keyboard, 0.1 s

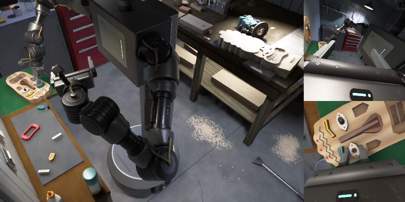R -715 1009 1092, -25 94 -24, -70 0 72, 27. L -265 507 629, -30 7 95, 95 -12 30, 110. Base. Camera 1056, 0 74 68, 100 0 0

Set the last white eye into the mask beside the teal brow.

R> s1 x27
